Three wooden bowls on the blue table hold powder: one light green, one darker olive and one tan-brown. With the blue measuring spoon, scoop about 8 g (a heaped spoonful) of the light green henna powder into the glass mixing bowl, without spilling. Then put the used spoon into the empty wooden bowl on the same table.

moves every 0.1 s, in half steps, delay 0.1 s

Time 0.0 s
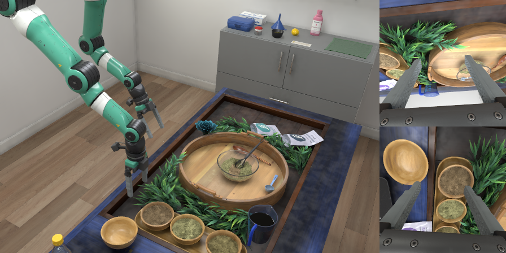C534 R460742510500600500548500587080e419638524 L471741598542588477549500587080e400655638

hold
B502500501
B506501505
B511502511
B517503518
B524504523
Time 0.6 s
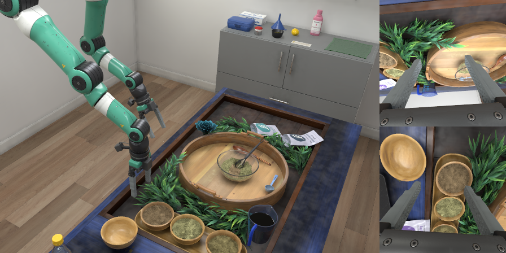C534 R465742510500600500546500589080e424638523 L474741599543588478546500589080e402655636

B530505528
B532506534
B519508539
B506511544
B500515548
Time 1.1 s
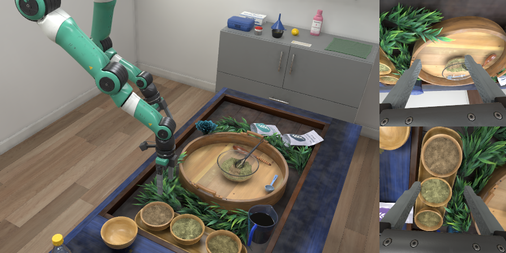C534 R486742518500600500534500594080e444637525 L484741607545588484534500594080e407655635

B501519552
B503522556
B506525560
B509529563
B511532566
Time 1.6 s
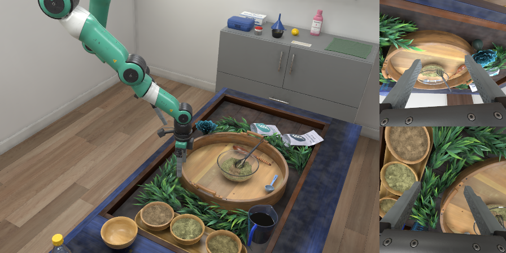C534 R503742546500600500514500599080e460638544 L482741633548588493514500599080e401655644

B514536568
B517539570
B521542572
B525543573
B529545573
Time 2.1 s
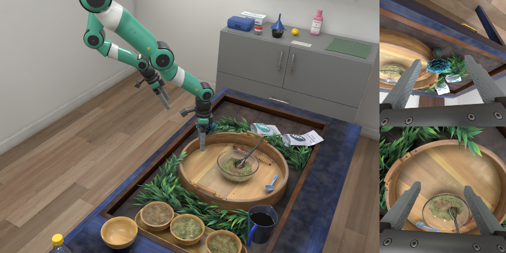C534 R523742590500600500488500599080e482638578 L481741669548588506488500599080e399655659

B533546573
B537546573
B541545573
B544543571
B547541569
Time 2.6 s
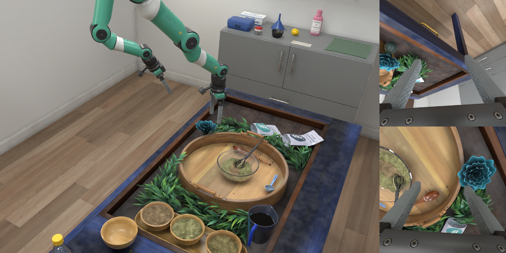C534 R541742644500600500462500593080e504638621 L479741708544588518462500593080e403655677

B548539567
B550536565
B550533562
B549529559
B548525555
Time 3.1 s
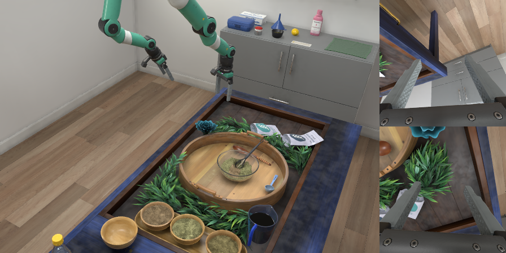C534 R552742695500600500442500581080e522638664 L477741743539588528442500581080e411655695

B546521550
B543518546
B539515541
B535513537
B531510531
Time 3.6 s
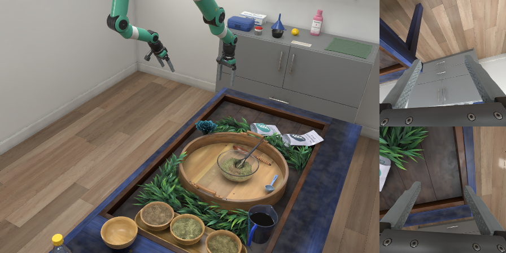C534 R558742731500600500429500571080e533638695 L476741766534588534429500571080e418655708

B526507526
B521505520
B515504515
B509502509
hold
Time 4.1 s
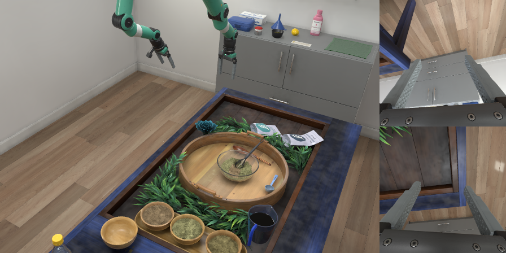C534 R560742746500600500424500565080e538638709 L476741776531588536425500566080e422655714

hold
hold
hold
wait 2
R497502500501502501500
R496504501504506504500
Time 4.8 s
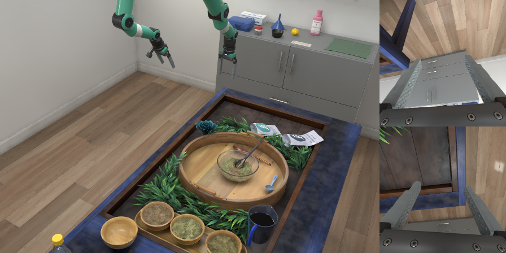C534 R560742746500600500425500566080e538638709 L476741776531588536424500566080e422655714

R491506503507512507500
R490506504510516510500
R487508507513522516500
R486510508515528519500
R486508514520534520500
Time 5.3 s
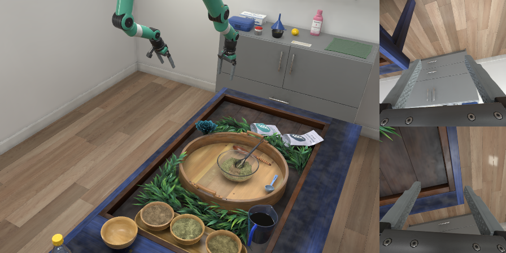C534 R558743747492599508433489574080e539638707 L476741776531588536425500566080e422655714

R489506517522540523500
R491504520527546524500
R501502524529552524500
R508498526531560526500
R522494526534566526500e519510468
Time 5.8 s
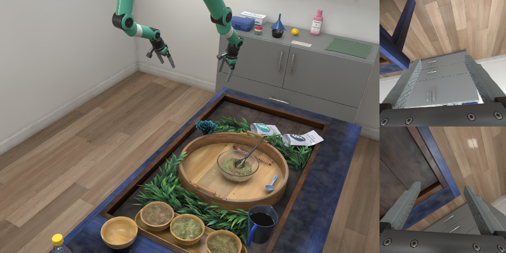C534 R556744751482594530464466587080e542641701 L476741776531588536425500566080e422655714

R538490524535574527500e519510465
R554486518535580527500e519510462
R573484509535588527500e515514458
R589484497534594526500e512516455
R606486477534600526500e509518452
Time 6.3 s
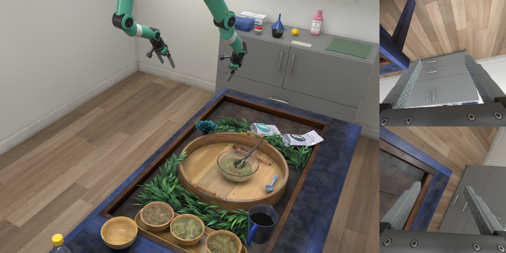C534 R567742755491580559522443579080e545643693 L476741776531588536425500566080e422655714

R619490456532606524500e506518449
R631496428529614524500e502518448
R640506397527622524500e499518448
R647516359520630523500e498516449
R652530309510642521500e496516450
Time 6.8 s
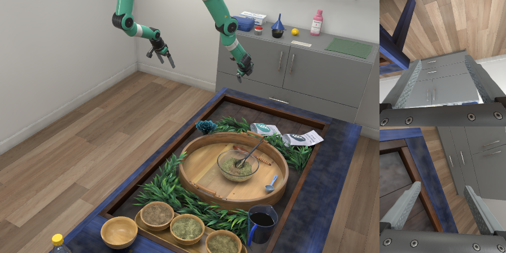C534 R594741739531569566577441524080e547647683 L476741776531588536425500566080e422655714

R644540270496648521500
R619538252480640517500
R590524263467624512500
R566500284459608509500
R547476303455596505500
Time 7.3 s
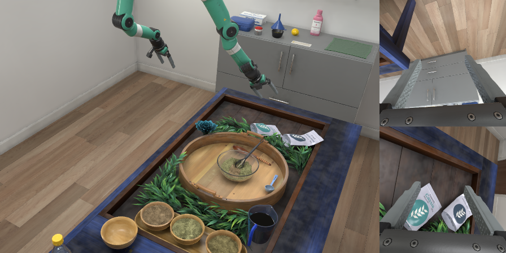C534 R617747694562578510573448456080e548647677 L476741776531588536425500566080e422655714

R532450318452590502500
R513432330452586499500
R495416346453584498500
R479402358456584495500
R466390371459586492500
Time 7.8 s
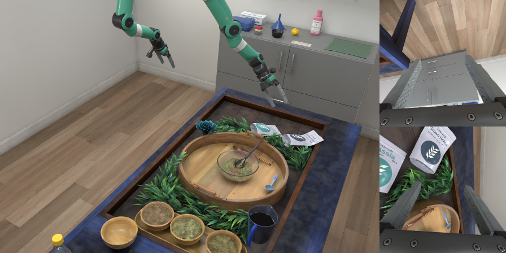C534 R620735659549573451541432439080e551646677 L476741776531588536425500566080e422655714

R455380382462588487500
R449372391469594480500
R449362391476606467500
R457354385485622448500
R472354377492632429500
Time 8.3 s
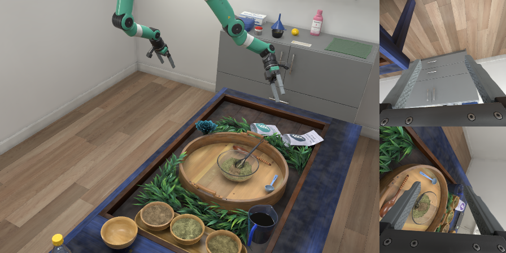C534 R611711636511556418486419443080e555643675 L476741776531588536425500566080e422655714

R487364373495630415500
R499380370497620411500
R503396371494606414500
R501406376492594421500
R496416384491584428500
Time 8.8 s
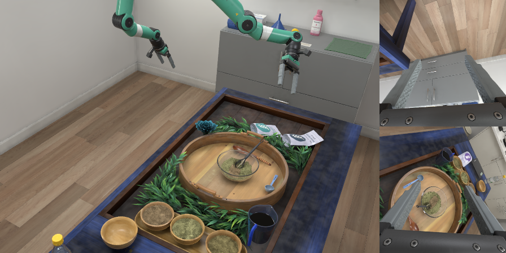C534 R610687610477560424413451488080e567633662 L476741776532588536425500566080e422655714

R491424394489576435500
R488434405489566443500
R485444416489558455500
R487452429491548462500
R486460443493538470500
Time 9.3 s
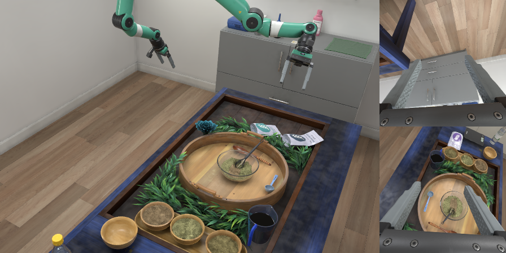C534 R608674591468567433406489534080e571627649 L476741776532588536425500566080e422655714

R488470459495528477500
R490480473494518486500
R494490486
hold
hold
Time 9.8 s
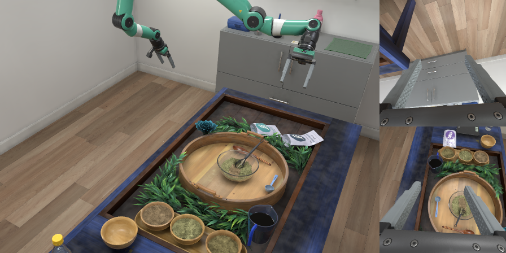C534 R606670585466568435411500546080e571625645 L476741776531588536424500566080e422655714

hold
R500496492500500500460
R502492484500500500460
R500488477500500500460
R500486477500502500460
R499490484500502500469
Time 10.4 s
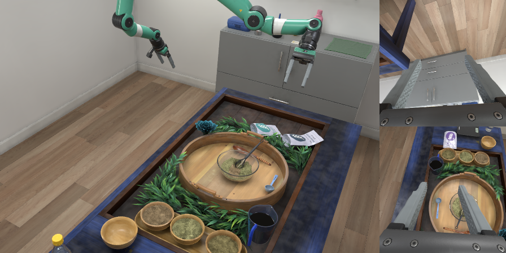C534 R606668582466568435411500546043e571623643 L476741776531588536425500566080e422655714

R500496492
hold
hold
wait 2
R500502500 L500504500
R500508500e497514500 L500510500e500510500
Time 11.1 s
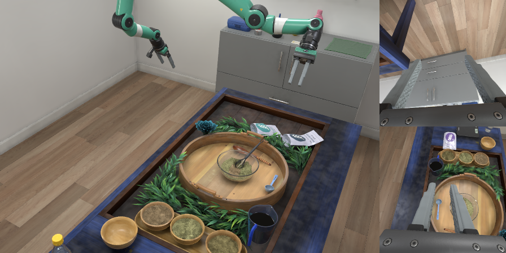C534 R606668581466568435412500547026e572622642 L476741776531588536424500566080e422655714

R500518500e497522500 L500518500e500518500
R500526500e497532500 L500526500e499528499
R500534500e500538500 L500534500e499534499
R500542500e500544500 L500542500e500542500
R500550500e500550500 L500550500e500550500
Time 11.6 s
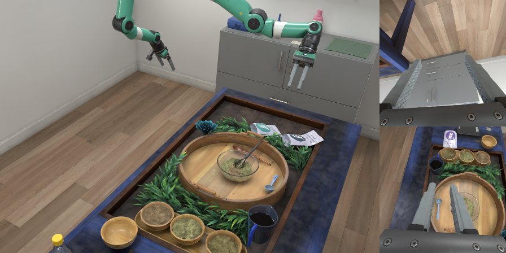C534 R606673581466568435412500547026e572628642 L476747776531588536424500566080e422661714

R500558500e500556500 L500558500e501554501
R500566500e500558500 L500566500e503558503
R500568500e500558500 L500566500e503558503
R500564500e500558500 L500564500e503558503
R501562499e500558500 L500562500e501558501
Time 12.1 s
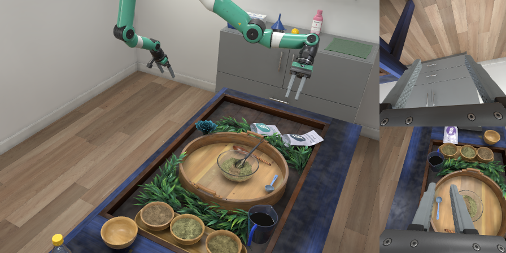C534 R606686581466568435412500547026e572639642 L476759776531588536424500566080e423672714

R501558499e500560500 L500558500e500558500
R500560500e500560500 L500560500e500558500
R500558500e500560500 L500558500e500558500
R500560500e499560501 L499560499e500558500
R500560500e500560500 L500560500e500558500
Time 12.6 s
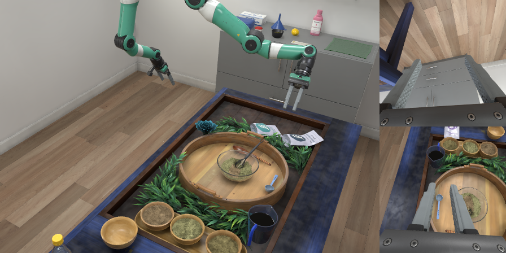C534 R606698581466568435412500547026e572651642 L476772776531588536424500566080e423684715

R500556500e500560500 L500556500e500558500
R500558500e500560500 L500558500e500558500
R500558500e500560500 L500558500e500558500
R500558500e500560500 L500558500e500558500
R500558500e500560500 L500560500e500558500
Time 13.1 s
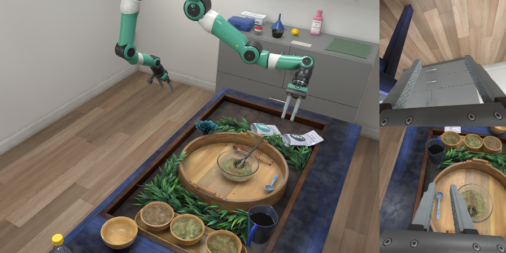C534 R606710581466568435412500547026e572663642 L476784776531588536424500566080e423696715

R501556501e500560500 L500558500e500558500
R500560500e500560500 L500560500e500558500
R500558500e500560500 L500556500e500558500
R500560500e500558500 L500558500e500558500
R500556500e500558500 L500556500e500556500
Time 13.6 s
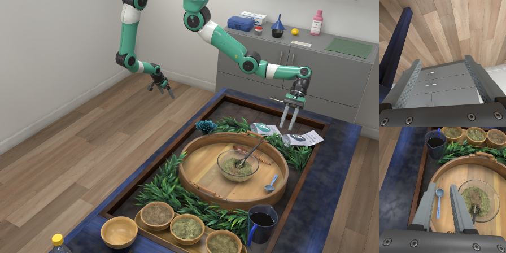C534 R606722581466568435412500547026e572675642 L476796776531588536424500566080e423708715

R500558500e500558500 L500558500e500556500
R501556499e500558500 L500556500e500556500
R500558500e500558500 L500558500e500558500
R500558500e500558500 L500558500e500558500
R500558500e500558500 L500558500e500558500
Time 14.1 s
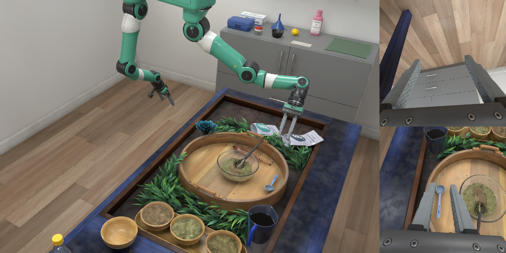C534 R606734581466568435412500547026e572687642 L476807776531588536424500566080e423720715

R500558500e500560500 L500558500e500558500
R500560500e500560500 L500560500e500558500
R500558500e499560501 L500558500e500558500
R500558500e500558500 L500558500e500558500
R500558500e500558500 L500558500e500558500
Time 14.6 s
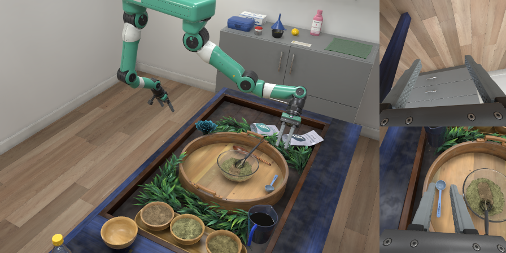C534 R606746581466568435412500547026e572699642 L476819776531588536424500566080e423732715

R500556500e500558500 L500556500e500558500
R500556500e500558500 L500556500e500556500
R500556500e500558500 L500556500e500556500
R500558500e500558500 L500558500e500556500
R500556500e500558500 L500556500e500556500
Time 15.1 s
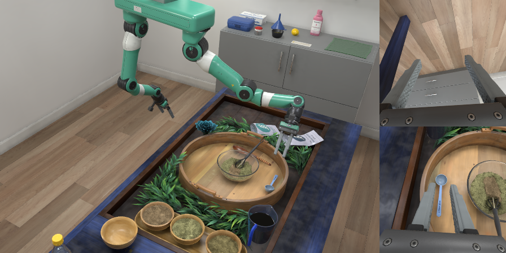C534 R606757581466568435412500547026e572711642 L476831776531588536424500566080e423743714

R500552500e500558500 L500552500e499556499
R501544501e499558501 L500544500e496554496
R501536499e500550500 L499538499e496546496
R501528499e500536500 L500528500e497534497
R500520500e500522500 L500520500e500520500
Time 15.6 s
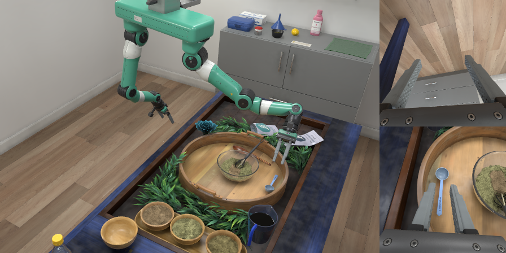C534 R606766581466568435412500547026e572721642 L476840776531588536424500566080e422754714

hold
hold
hold
hold
R500518497507500496500
R500536497513500493500
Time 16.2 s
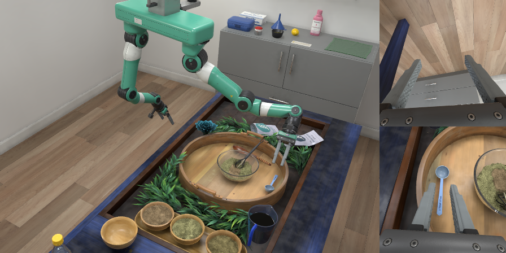C534 R606768581466569436412500547026e572723642 L476841776531588536424500566080e422755714

R497558494523500489500
R497574494526498486500
R496580493526498486500
R496578493520500489500
R496564493513500493500
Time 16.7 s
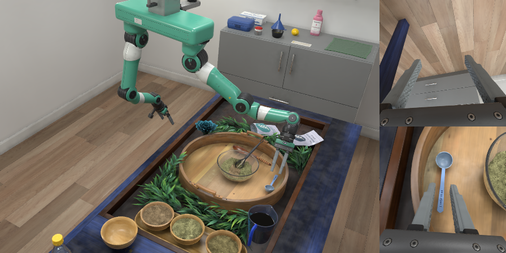C534 R605782580472580447411500546026e569723638 L476841776531588536424500566080e422755714

R497548491
R500534494
R499524496
R499516499
R499508499
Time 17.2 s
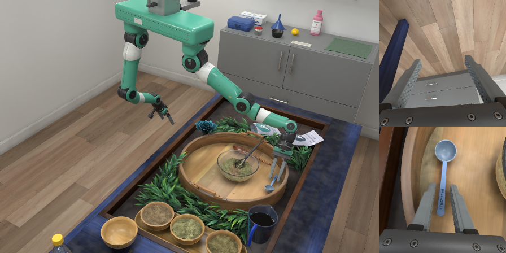C534 R605789579473582449411500546026e570721636 L476841776531588536424500566080e422755714

hold
hold
hold
R500500500500500500474
hold
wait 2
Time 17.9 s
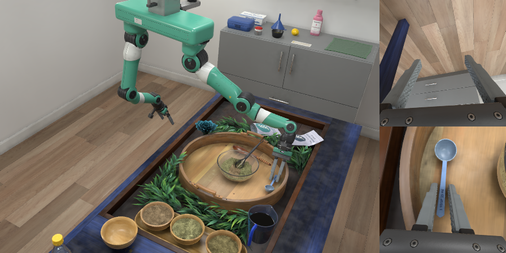C534 R605790579474582449411500546011e570721636 L476841776531588536424500566080e422755714

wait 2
R500496500
R500488500
R500474500499500501500
R500458500493500504500
R500452500483500508500
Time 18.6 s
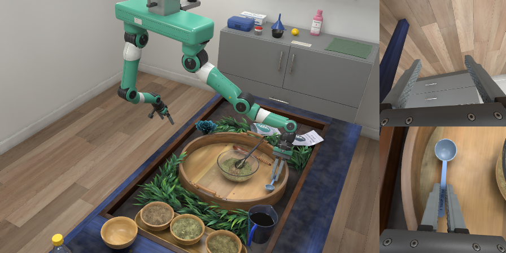C534 R605787579473582449411500546011e569722636 L476841776531588536424500566080e422755714

R500454500476500512500
R500462500474500514500
R500472500476500512500
R500482500482500510500
hold
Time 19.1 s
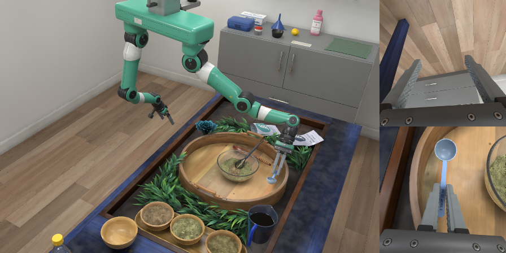C534 R605779578468571437411500546011e572721640 L476841776531588536424500566080e422755714

R500496500
hold
hold
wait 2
R500494500e499498501 L500494500
R500482500e499486501 L500482500e500484500
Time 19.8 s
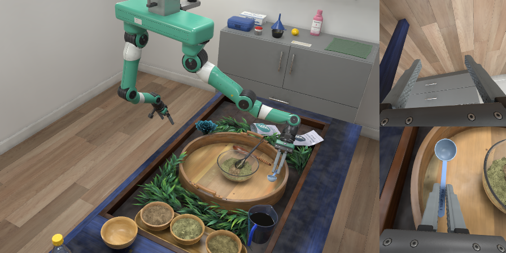C534 R605778578466568435411500546011e572720641 L476841776531588536424500566080e422755714

R500468500e499470501 L500468500e500468500
R500454500e499458501 L500454500e500454500
R500442500e496454501 L500440500e497446497
R499436501e496454501 L500434500e496444496
R499438501e496452501 L500436500e497444497
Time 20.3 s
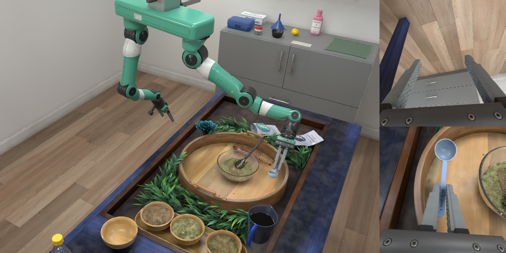C534 R605770578467568435411500546011e572713641 L476833776531588536424500566080e422746713

R499442501e499448501 L500442500e499444499
R500444500e500446500 L500446500e500444500
R500448500e500444500 L500448500e501446501
R500446500e500446500 L500448500e501446501
R500446500e500446500 L500446500e500446500
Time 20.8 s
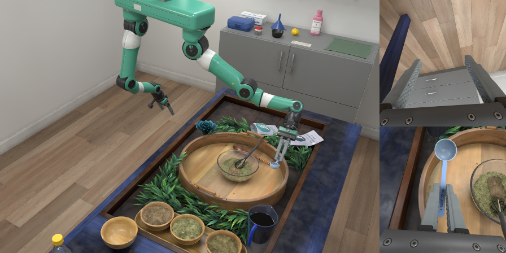C534 R605758579466568435411500546011e572702641 L476821776531588536424500566080e422735713

R500444500e500448500 L500446500e500446500
R500448500e500446500 L500448500e501446501
R500448500e500446500 L500448500e500446500
R500450500e500446500 L500448500e501446501
R500448500e500446500 L500446500e500446500
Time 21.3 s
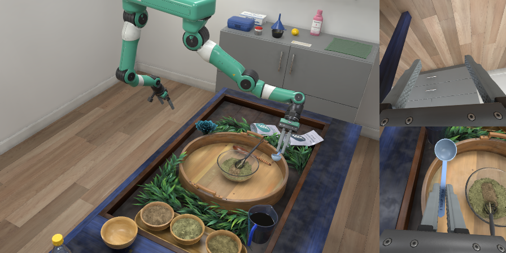C534 R605747579466568435411500546011e572691641 L476810776531588536424500566080e422724713

R500446500e500446500 L500446500e500446500
R500448500e500446500 L500448500e501446501
R500454500e501442499 L500456500e503448503
R500468500e504448499 L500468500e504456504
R500482500e503466500 L500482500e504472504
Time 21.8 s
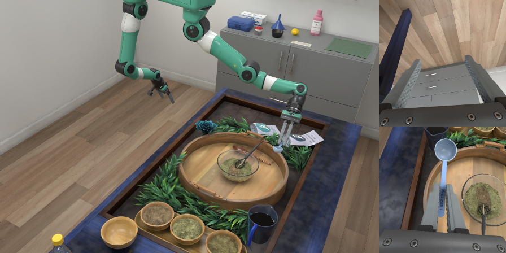C534 R605737579466568435411500546011e572680641 L476800776531588536424500566080e422714714

hold
hold
hold
B499500499
B495499492
B487497479
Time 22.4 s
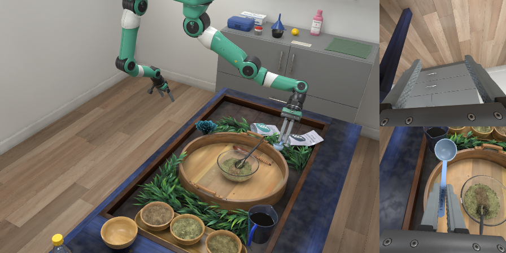C534 R604736578466568435411500546011e571678639 L476798776532588536425500566080e422712714

B477495464
B469493451
B462490441
B457487433
B453483427
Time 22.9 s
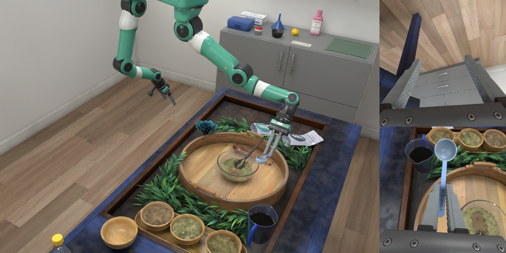C534 R576736546456568442420500560011e551678607 L481798761537588531436500577080e418712708

B453480424
B454478424
B457478427
B460480433
B465482442
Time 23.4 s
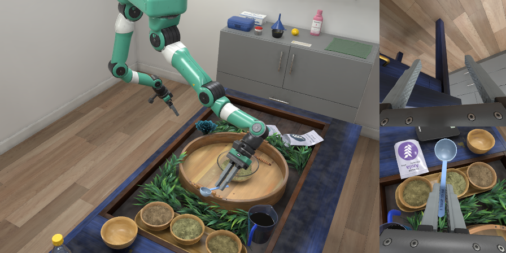C534 R521735498442568455439500579011e515678565 L488798731544588520459500591080e413712697

B472485453
B480489466
B489494480
hold
hold
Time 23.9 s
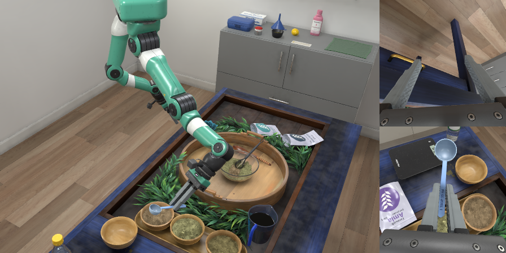C534 R491735480437568464450500587011e497678550 L489798716546588514472500596080e411712693

hold
hold
hold
hold
R510504496496502493500
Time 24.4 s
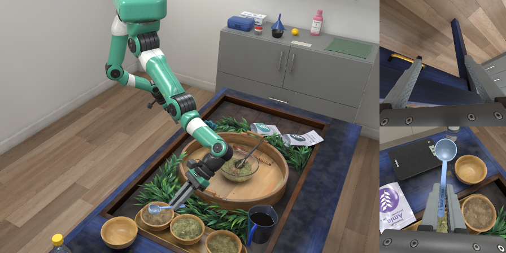C534 R492735481437568463450500587011e498678551 L489798716546588514472500596080e411712693

R523508492490504487500
R541514485485506476500
R553518482479508467500
R561522482476510462500
R562526484475512460500
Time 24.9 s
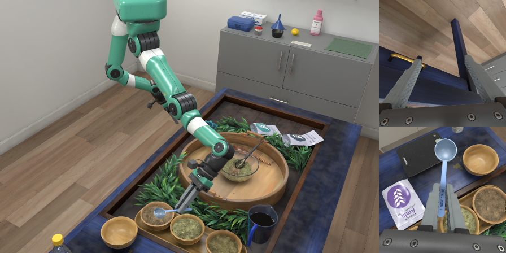C534 R499738478447574458455517588011e498678551 L489798716546588514472500596080e411712693

R562530487476512459500
R561534488479512459500
R557540492479512459500
R555544496479510459500
R551546501479510459500
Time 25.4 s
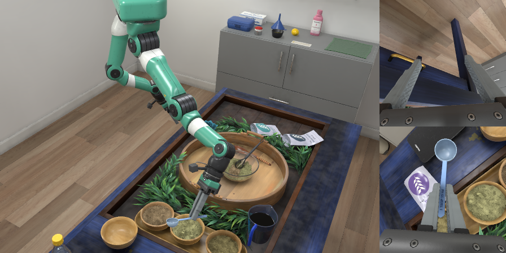C534 R511745476465579450472541586011e498681553 L489798716546588514472500596080e411712693

R549546505481510457500
R545546509479510456500
R541546513481510455500
R535544522482508456500
R529542527482508456500
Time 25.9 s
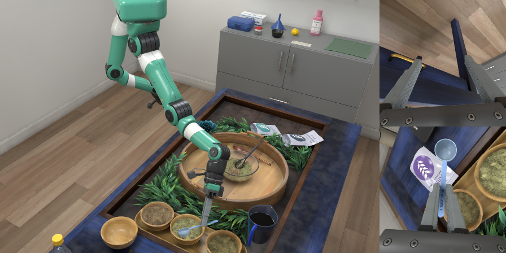C534 R520755478485580441493558581011e493692561 L489798716546588514472500596080e411712693

R525536534483508457500
R519530540485508456500
R515522544485508456500
R509516550485508453500
R506508555486506455500
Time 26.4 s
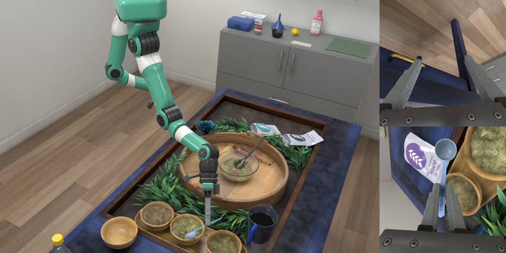C534 R524761486506574433517565574011e483705574 L489798716546588514472500596080e411712693

R501500558486506455500
R499492554489504460500
R497490545490504467500
R497492528495502480500
hold
